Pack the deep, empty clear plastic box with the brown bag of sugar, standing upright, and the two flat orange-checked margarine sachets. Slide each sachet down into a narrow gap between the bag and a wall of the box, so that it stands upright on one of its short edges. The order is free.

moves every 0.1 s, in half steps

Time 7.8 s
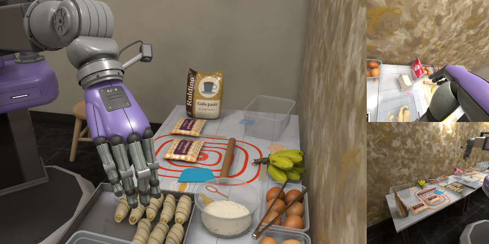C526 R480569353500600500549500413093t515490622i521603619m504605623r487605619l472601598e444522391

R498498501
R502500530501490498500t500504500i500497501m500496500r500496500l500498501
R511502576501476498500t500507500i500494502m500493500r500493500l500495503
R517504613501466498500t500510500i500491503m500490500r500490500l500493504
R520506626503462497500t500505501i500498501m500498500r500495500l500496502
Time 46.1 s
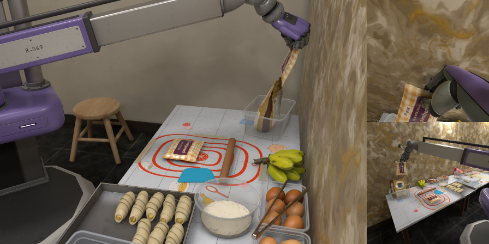C526 R586564511524586544587500452001t513535622i524551620m507551624r492529565l483531556e523526496

hold
R498498499
hold
hold
hold
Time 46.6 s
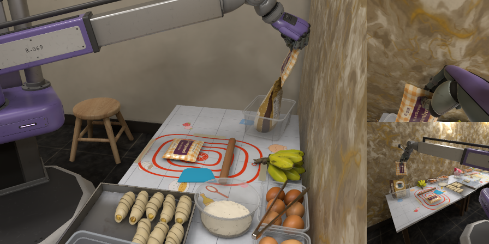C526 R586564511524587544588500452001t513535622i524551620m507551624r492529565l483531556e523526496

R498514508493518496500
R499530516488536490500
R502546523486538490500
R504550522488528492500
R504562524491516495500
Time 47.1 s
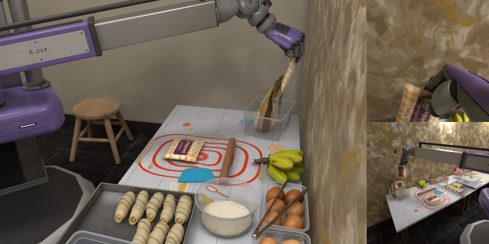C526 R587574514538588529574490434001t512535622i524551620m507551624r492529565l483531556e521535508

R502566523494508498500
R500572521496502501500
R499568516
R496562513498500499500
R493560510
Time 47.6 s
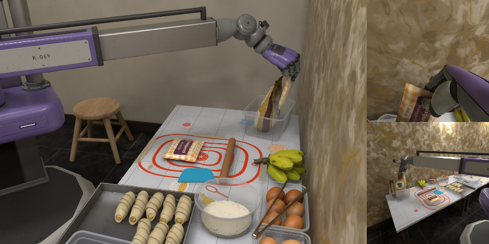C526 R587591519538589526573488433001t512535622i524551620m507551624r492529565l483531556e521550515

R490556507
R490554505
R491546504
R491540504
R491536504
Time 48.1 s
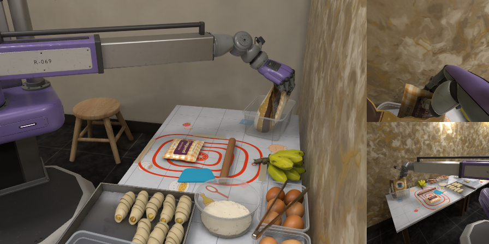C526 R585604520539589526573488433001t513535622i524551620m507551624r492529565l483531556e519562516

R491532504
R491532502
R491530502
R493518502
R496506501
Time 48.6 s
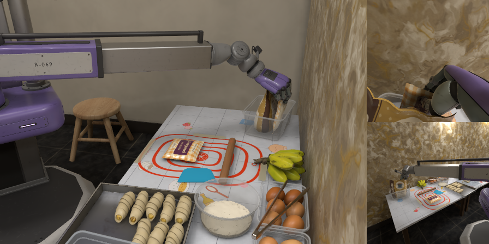C526 R584611521539589526573488433001t513535622i524551620m507552625r492529565l483531556e518569517

hold
hold
hold
hold
R500502500
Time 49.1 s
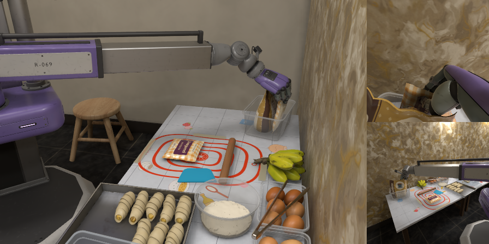C526 R584611521538589526573488433001t513536622i524551620m507552625r492529565l483531556e518569517

R500506500
R498508499
R498508499
R498508499
R501508498
